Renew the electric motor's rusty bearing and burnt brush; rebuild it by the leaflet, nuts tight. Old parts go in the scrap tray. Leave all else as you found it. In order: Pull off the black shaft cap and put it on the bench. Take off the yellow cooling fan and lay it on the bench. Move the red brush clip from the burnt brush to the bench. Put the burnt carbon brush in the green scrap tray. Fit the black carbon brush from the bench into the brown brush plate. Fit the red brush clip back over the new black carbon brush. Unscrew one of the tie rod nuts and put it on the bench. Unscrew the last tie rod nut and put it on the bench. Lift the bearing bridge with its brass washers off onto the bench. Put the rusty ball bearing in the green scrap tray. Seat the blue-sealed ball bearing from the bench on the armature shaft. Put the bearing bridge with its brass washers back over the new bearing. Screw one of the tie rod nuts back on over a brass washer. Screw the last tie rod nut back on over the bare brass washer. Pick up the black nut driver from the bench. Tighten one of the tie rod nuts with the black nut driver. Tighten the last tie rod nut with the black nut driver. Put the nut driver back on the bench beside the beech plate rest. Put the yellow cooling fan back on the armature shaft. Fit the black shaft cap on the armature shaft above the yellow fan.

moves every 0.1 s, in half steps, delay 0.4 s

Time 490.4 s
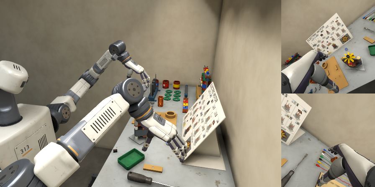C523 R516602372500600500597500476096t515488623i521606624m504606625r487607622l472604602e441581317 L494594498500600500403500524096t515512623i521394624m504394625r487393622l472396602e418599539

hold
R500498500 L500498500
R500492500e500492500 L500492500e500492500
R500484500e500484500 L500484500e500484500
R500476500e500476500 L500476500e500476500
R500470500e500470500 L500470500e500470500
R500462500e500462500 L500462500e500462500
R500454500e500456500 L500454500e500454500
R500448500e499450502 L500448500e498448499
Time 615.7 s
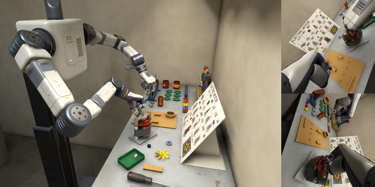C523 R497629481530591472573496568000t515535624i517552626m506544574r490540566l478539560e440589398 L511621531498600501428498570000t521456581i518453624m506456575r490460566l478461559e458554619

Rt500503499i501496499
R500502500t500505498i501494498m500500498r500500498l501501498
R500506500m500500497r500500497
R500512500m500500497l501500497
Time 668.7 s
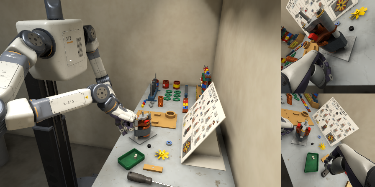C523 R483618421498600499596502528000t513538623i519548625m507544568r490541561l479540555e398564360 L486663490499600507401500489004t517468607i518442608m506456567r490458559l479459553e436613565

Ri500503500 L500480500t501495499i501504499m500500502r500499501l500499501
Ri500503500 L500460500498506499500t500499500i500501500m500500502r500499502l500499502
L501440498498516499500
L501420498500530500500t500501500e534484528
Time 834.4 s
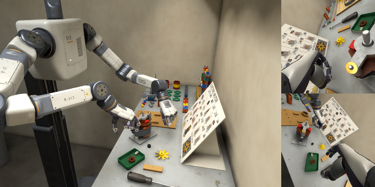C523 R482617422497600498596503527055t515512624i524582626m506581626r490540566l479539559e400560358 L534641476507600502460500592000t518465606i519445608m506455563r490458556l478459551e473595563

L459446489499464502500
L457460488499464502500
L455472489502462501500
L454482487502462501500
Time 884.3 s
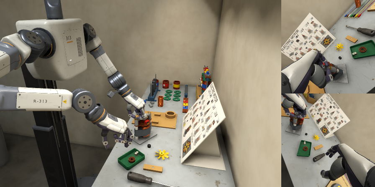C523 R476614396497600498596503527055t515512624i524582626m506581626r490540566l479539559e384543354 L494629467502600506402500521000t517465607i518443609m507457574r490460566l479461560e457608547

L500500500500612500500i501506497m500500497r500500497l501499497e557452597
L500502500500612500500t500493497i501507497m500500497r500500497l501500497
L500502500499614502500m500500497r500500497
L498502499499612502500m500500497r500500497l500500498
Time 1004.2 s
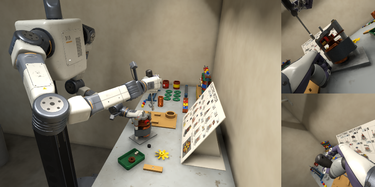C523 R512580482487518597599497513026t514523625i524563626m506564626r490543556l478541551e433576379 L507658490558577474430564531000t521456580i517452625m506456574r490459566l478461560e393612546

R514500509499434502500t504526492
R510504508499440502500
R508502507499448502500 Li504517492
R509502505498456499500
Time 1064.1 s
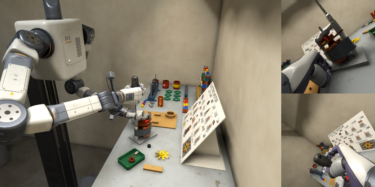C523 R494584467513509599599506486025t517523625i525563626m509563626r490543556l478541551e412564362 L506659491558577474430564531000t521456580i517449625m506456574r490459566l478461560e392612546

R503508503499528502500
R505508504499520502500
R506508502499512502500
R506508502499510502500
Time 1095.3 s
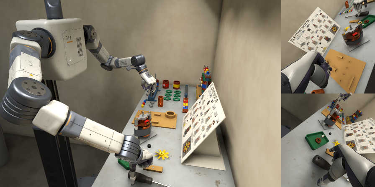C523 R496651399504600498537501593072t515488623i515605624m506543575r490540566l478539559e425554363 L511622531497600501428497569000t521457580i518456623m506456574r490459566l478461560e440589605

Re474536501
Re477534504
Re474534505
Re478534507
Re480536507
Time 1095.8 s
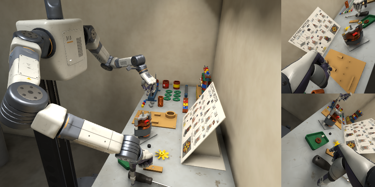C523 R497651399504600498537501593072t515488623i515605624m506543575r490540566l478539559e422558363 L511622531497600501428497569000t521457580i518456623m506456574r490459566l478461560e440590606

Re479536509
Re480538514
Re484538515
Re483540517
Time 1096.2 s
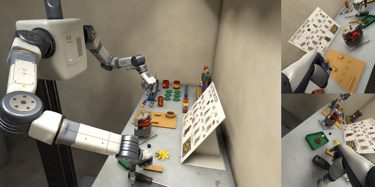C523 R496651399504600498537501593072t515488623i515605624m506543575r490540566l478539559e418566364 L511622531497600501428497569000t521457580i518456623m506456574r490459566l478461560e440590605

R500498500t500513502i500494502e483538517
R502484501t500516500i500489502e486522510
R505474508500502500500t500516497i500488501e493506502
R522472527500510500500t500512490i500489497
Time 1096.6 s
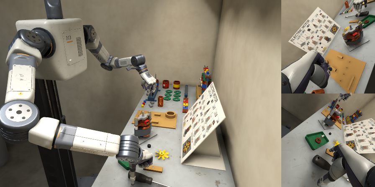C523 R496651399504600498537500593072t515488623i515605624m506543575r490540566l478539559e414573367 L511622531497600501428497569000t521457580i518456623m506456574r490459566l478461560e440589605

R540480552500520500500t500512484i499491492
R558488578500534500500t500510486i500487482
R570494593500546500500t501512491i501489485
R574500599500552500500i502490491
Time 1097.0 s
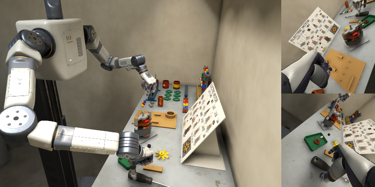C523 R498647401504600498540501592045t516507620i515591625m506543575r490540566l478539559e413576369 L511622531497600501428497569000t521457580i518456623m506456574r490459566l478461560e440590605

R572504598501552498500i501497498
R564514586499544497500i501495500
R554524572498536499500
R538536551500524500500
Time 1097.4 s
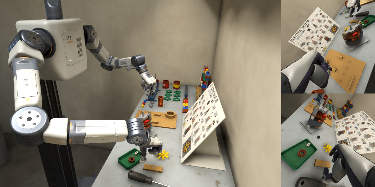C523 R511646419502600497564501576024t517521606i516576608m506543575r490540566l478539559e421580375 L511622531497600502428497569000t521457580i518456623m506456574r490459566l478461560e440590605

R524542533500514500500t499498500i500498499m500500499
R510540514t500503499i501494498m500500497r500500498l501500498
R503528503501504498500t500499500i500497499m500500499r500500499l501500500
R499516497t501505499i501494498m500500498r500500498l500500499
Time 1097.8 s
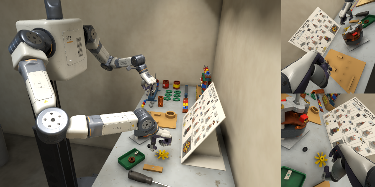C523 R522650433502600496582501558020t517523606i517571608m506543575r490540566l478539559e430587386 L511622531497600502428497569000t521457580i518456623m506456574r490459566l478461560e440590605

Rt500499501i499503501m500500502r500500501l500500501
hold
hold
hold
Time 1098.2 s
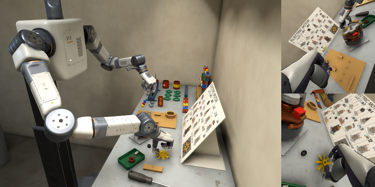C523 R524656435502600496584500555017t517524606i518567606m506543573r490540565l479539559e431589390 L511622531497600501428497569000t521457580i518456623m506456574r490459566l478461560e440590605

R502506501500498500500
R506512502
R506518502500498500500
R506520502
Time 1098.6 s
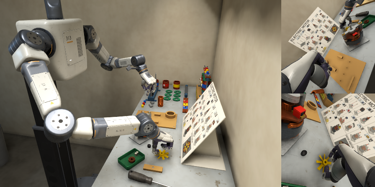C523 R524656435502600496584500555019t517523606i517570608m506543575r490540566l479539559e431590390 L511622531497600501428497569000t521457580i518456623m506456574r490459566l478461560e440590606

R502518501
R500512500
R500506500
hold
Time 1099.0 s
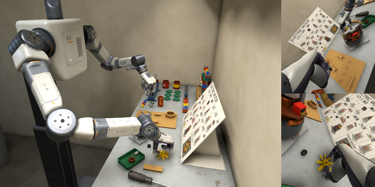C523 R525659436502600496583500556019t517523607i517570608m506543575r490540566l479539559e432590391 L511622531497600501428497569000t521457580i518456623m506456574r490459566l478461560e440590606

hold
R500500500t501505500i501495500
hold
Ri501495500
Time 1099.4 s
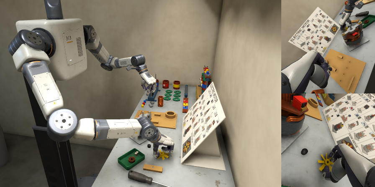C523 R525661436502600496583500556019t517523607i517570608m506543575r490540566l479539559e432591392 L511622531497600501428497569000t521457580i518456623m506456574r490459566l478461560e440590606

Rt500502500i500495500
Ri500495500
Rt500502500i500495500
Rt500503500i501495500
Rt500504500i501495500
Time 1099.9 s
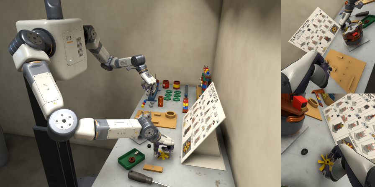C523 R525661436502600496583500556012t518528607i518565608m506543575r490540566l479539559e432591392 L511622531497600501428497569000t521457580i518456623m506456574r490459566l478461560e440590606

Rt500501499i500498499m500500499
Rt500503497i500496497m500500498r500500498l500500499
Rm500500497r500500497l500500497
Rt501506498i501494497m500500497
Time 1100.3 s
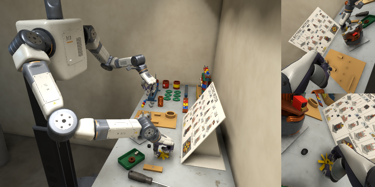C523 R525661436502600496583500556008t517529607i518561608m506543574r490540566l479539559e432591392 L511622531497600501428497569000t521457580i518456623m506456574r490459566l478461560e440590606

Ri501493497m500500497r500500497
Rt500506498i501492497m500500497r500500497l501501498
hold
Rt501507497m500500497r500500497l501501498
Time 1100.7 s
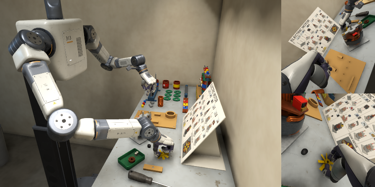C523 R525661436502600496583500556008t517530606i518561608m506543572r490540564l479539557e432591392 L511622531497600501428497569000t521457580i518456623m506456574r490459566l478461560e440590606

hold
Rm500500497r500501497l500500498
R500496500
R500488500i502492496m500500497l500500498
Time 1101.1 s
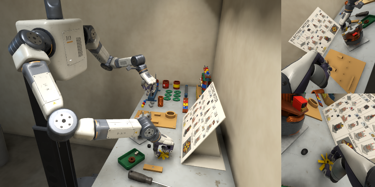C523 R525661436502600496583500556007t517530607i518561609m506543569r490540561l479540555e432591392 L511622531497600501428497569000t521457580i518456623m506456574r490459566l478461560e440590606

R500472500
R500458500t500507496m500501498r499501499l500501499
R499444502
R497434507
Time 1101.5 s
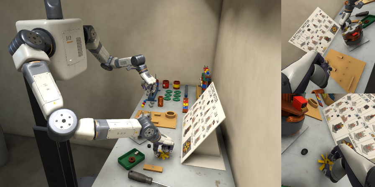C523 R525660436502600496583500556007t518530607i518561609m506543566r490541558l479540553e432590392 L511622531497600501428497569000t521457580i518456623m506456574r490459566l478461560e440590606

R494426517m500501499r500501499l500501499
R487422523499502502500
R481420533e505480482
R474422546500502500500
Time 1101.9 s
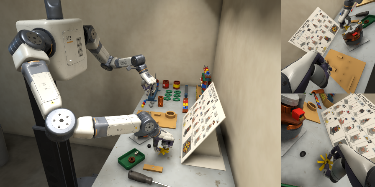C523 R524651436502600496583500556008t518530607i519561609m506544563r490542557l478541552e431588388 L511622531497600501428497569000t521457580i518456623m506456574r490459566l478461560e440590606

R468434556500502500500
R464446566502502501500
R462456571502504501500
R460466572
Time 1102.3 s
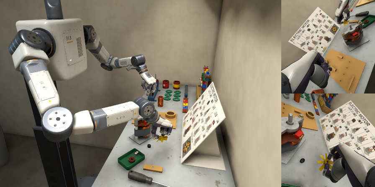C523 R522635441502600496584501555008t518530607i519561609m506545562r490543556l478542551e432584385 L511622531497600501428497569000t521457580i518456623m506456574r490459566l478461560e440590606

R459472570499502502500
R463476565499502502500
R467480560500502500500
R469482553500502500500
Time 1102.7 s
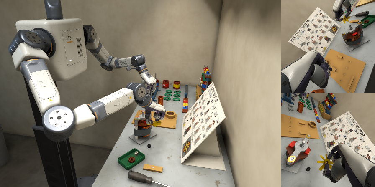C523 R514624455502600496585500553008t518530607i519561609m506545562r490543556l478542551e433586388 L511622531497600501428497569000t521457580i518456623m506456574r490459566l478461560e440590606

R475484544
R480488535
R486496525
R494508511
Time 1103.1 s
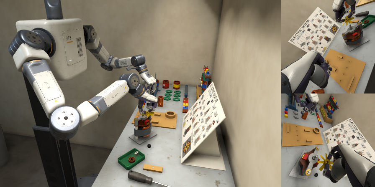C523 R507620468502600496586500552008t518530607i519561609m506545562r490543556l478542551e436589393 L511622531497600501428497569000t521457580i518456623m506456574r490459566l478461560e440590605

R499512504
R500508500
hold
hold
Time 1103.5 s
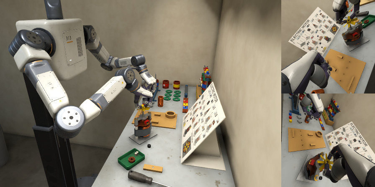C523 R503618474502600496586500551008t518530607i519561609m506545562r490543556l478542551e437590396 L511622531497600501428497569000t521457580i518456623m506456574r490459566l478461560e440590605

R501504498512502502500
R504506495520502503500
R502508494518502505500
R501506498
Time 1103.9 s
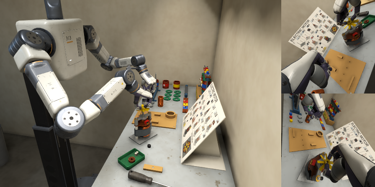C523 R503619474502600496586501551008t518530607i519561609m506545562r490543556l478542551e436591396 L511622531497600501428497569000t521457580i518456623m506456574r490459566l478461560e440590606

R499504502502500501500
R499502502
R500502500
R501502498
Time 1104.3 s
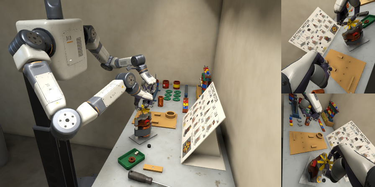C523 R503620474499600506586497550008t518530607i519561609m506545562r490543556l478542551e433592395 L511622531497600501428497569000t521457580i518456623m506456574r490459566l478461560e440590606

R503502499
hold
R501502503
R499502502
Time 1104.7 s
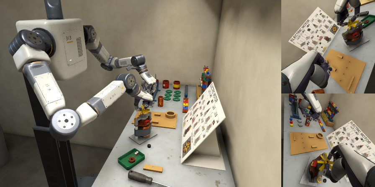C523 R503621474499600506586497550008t518530607i519561609m506545562r490543556l478542551e433592395 L511622531497600501428497569000t521457580i518456623m506456574r490459566l478461560e440590606

hold
R500502500
R501504498
R501506498
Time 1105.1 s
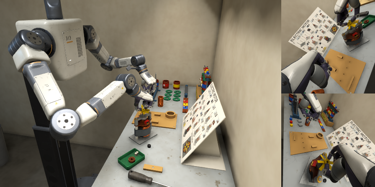C523 R503621474499600506586497550008t518530607i519561609m506545562r490543556l478542551e433592395 L511622531497600501428497569000t521457580i518456623m506456574r490459566l478461560e440590605

hold
hold
hold
R500506500
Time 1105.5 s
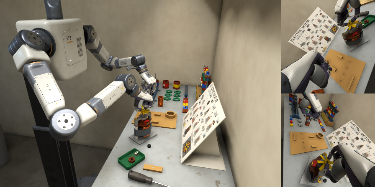C523 R503622474499600506586497550008t518530607i519561609m506545562r490543556l478542551e432592395 L511622531497600501428497569000t521457580i518456623m506456574r490459566l478461560e440590606

R500512500
R500516500
R500514500
R500514500
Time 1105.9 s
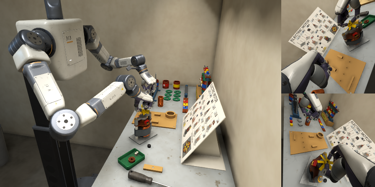C523 R503622474499600506586497550008t518530607i519561609m506545562r490543556l478542551e432592395 L511622531497600501428497569000t521457580i518456623m506456574r490459566l478461560e440590606

R500512500
hold
hold
Rt500505498i500494497
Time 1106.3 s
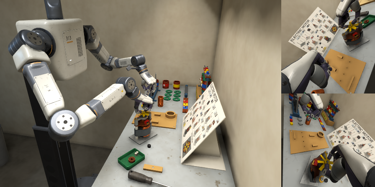C523 R503625474499600506586497550008t518530607i519561609m506545562r490543556l478542551e431593395 L511622531497600501428497569000t521457580i518456623m506456574r490459566l478461560e440590606

Rt500502499i500498499
Rt500499500i500501500
Rt500496500i500503500
R500502500t500494501i500505500
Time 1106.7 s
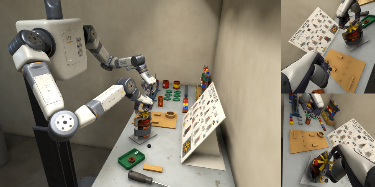C523 R503626474500600506586497550008t518530607i519561609m506545562r490543556l478542551e431593395 L511622531497600501428497569000t521457580i518456623m506456574r490459566l478461560e440590606

Rt499494500i499509499m500499505r500500503l500498503
Ri499507499m500498507r500499504l500499503
Rt499499499i499504499m500499508r500498507l500499504
Rm500500506r500499504
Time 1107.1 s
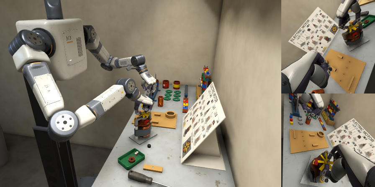C523 R503626474499600506586497550013t518527607i518564609m506545562r490543556l478542551e431593395 L511622531497600501428497569000t521457580i518456623m506456574r490459566l478461560e440590606

R502492501m500500505r500500504l501498504
R502484501r500500502l501498504
R500476500r500500502
R500472500r500500502
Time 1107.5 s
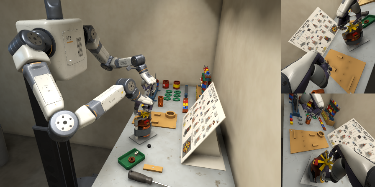C523 R503626474499600506586497550019t517524607i517570608m506544571r490541562l478541555e431594395 L511622531497600501428497569000t521457580i518456623m506456574r490459566l478461560e440590606

R500476500r500500502l500500501
R500482500r500499501
R500492500
hold
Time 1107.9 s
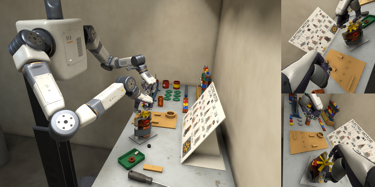C523 R503622474499600506586497550018t517524607i517570607m506543574r490541565l479539559e432592395 L511622531497600501428497569000t521457580i518456623m506456574r490459566l478461560e440590606

hold
hold
Rt501498504i499503506
Rt501489513i498514515
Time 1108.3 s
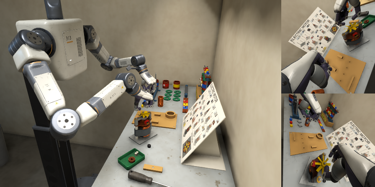C523 R503620474499600506586497550018t517524607i517570607m506543574r490540566l478539559e433592395 L511622531497600501428497569000t521457580i518456623m506456574r490459566l478461560e440590606

Rt500476517i498527516
Rt498469512i499530509
Rt499476504
Rt498488499
Rt499495499
hold
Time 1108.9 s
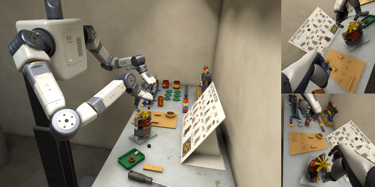C523 R503620474499600506586497550046t518507623i515592624m506543574r490540566l478539559e433592395 L511622531497600501428497569000t521457580i518456623m506456574r490459566l478461560e440590606

hold
hold
hold
hold
R501488498
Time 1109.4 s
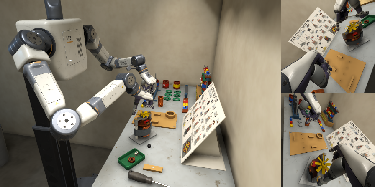C523 R503620474499600506586497550072t515488623i515605624m506543574r490540566l478539559e433592395 L511622531497600501428497569000t521457580i518456623m506456574r490459566l478461560e440590606

R503480493t500507502i500490502
R509490469498500499500t500513502i500482502
R518512442t500514501e484480462
R522534420497500497500i500489500
R524550415497500497500i500490500
R518576430496500499500i500489500
